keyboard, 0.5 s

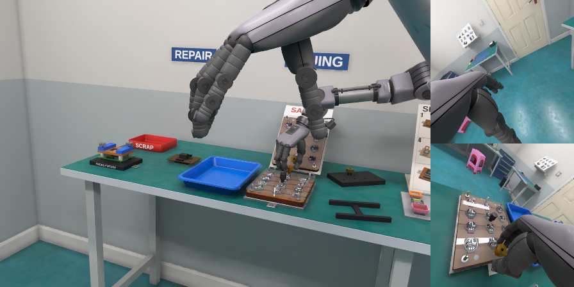R 260 366 1134, 1 100 1, -88 1 -48, 32, tips 15 23 124, 23 70 125, 5 70 125, -11 40 66, -27 38 59. L 49 74 364, 0 100 0, 100 0 -7, 96, tips 15 12 123, 26 -105 124, 5 -106 125, -16 -106 122, -40 -102 103. Base. Camera 421, 1 25 97, 100 -4 0

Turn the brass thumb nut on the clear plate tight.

R> r1 q43 x10 thumb 0 5 0 index 0 -1 -1 middle 0 -2 0
